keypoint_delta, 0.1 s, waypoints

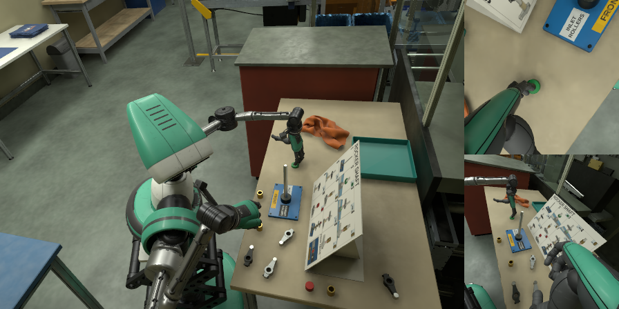R -65 772 579, -18 94 29, 86 1 51, 29, tips 16 17 107, 16 78 108, 6 43 74, -10 40 66, -22 39 60. L 120 1010 1138, -55 71 44, -58 -70 41, 96, tips 15 36 106, 22 -130 107, 4 -130 108, -13 -131 105, -30 -124 84. Base. Camera 1922, -8 66 75, 99 12 0

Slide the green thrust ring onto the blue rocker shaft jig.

R497500500508500502501499497t500500500i500500500m500501501r500500500l501500499 L500502499500499501501499502t500500500i479507499m522501498r500500500l500499499 B500500500
